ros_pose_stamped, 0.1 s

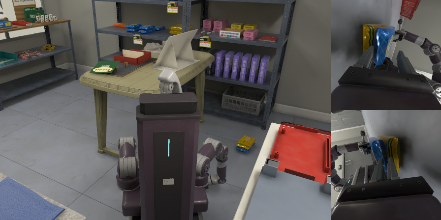R 344 -209 59, 6 95 -30, -1 -30 -95, 14. L 357 -6 85, -5 -96 -26, -2 -26 97, 66. Base. Camera -1078 88 1370, 89 -8 -45, -8 -100 1
right_pose: {position: {x: 0.3444, y: -0.2087, z: 0.0593}, orientation: {x: -0.806, y: 0.024, z: -0.021, w: 0.591}}
right_gripper: {position: 0.0142}
left_pose: {position: {x: 0.3574, y: -0.0065, z: 0.0851}, orientation: {x: 0.793, y: -0.023, z: -0.016, w: 0.608}}
left_gripper: {position: 0.0664}
base: {forward: 0.0000, left: 0.0000, turn_left: 0.000}

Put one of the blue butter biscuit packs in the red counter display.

right_pose: {position: {x: 0.3442, y: -0.2077, z: 0.0588}, orientation: {x: -0.806, y: 0.024, z: -0.021, w: 0.591}}
right_gripper: {position: 0.0141}
left_pose: {position: {x: 0.3558, y: -0.0228, z: 0.0852}, orientation: {x: 0.793, y: -0.022, z: -0.016, w: 0.609}}
left_gripper: {position: 0.0661}
